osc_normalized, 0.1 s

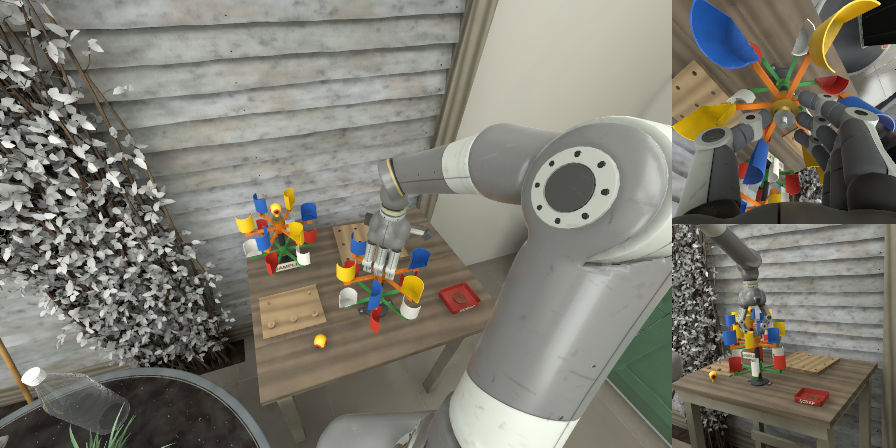R 521 1 238, 0 0 -100, -90 44 0, 34, tips 0 -30 176, 30 27 178, 0 27 178, -30 27 178. Base. Camera 23 153 841, 74 -3 -68, -4 -100 0

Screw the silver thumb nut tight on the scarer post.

[-0.001, -0.006, 0.000, 0.000, 0.000, -0.009, 0.70, 0.000, 0.000, 0.000, 0.000, 0.000, 0.000, 0.000, 0.000, 0.000, 0.000, 0.000, 0.000, 0.000, 0.000, 0.000]
